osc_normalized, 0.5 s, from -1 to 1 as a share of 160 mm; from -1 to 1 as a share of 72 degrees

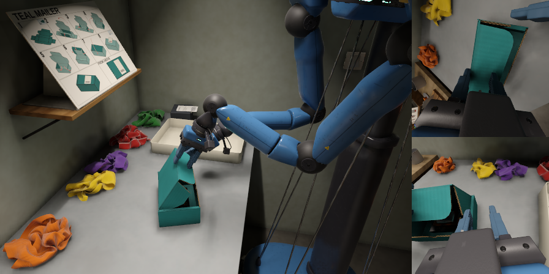R 484 -244 954, 88 -5 -48, -6 -100 0, 37. L 531 -108 1000, 46 -7 -88, -87 13 -47, 40. Base. Camera 703 695 1548, -26 -84 -48, -96 29 1

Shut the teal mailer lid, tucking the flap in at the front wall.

[0.300, -0.228, 0.032, -0.100, 0.117, 0.317, -0.01, 0.001, 0.002, 0.001, 0.000, 0.000, 0.000, 0.15, 0.000, 0.000, 0.000]
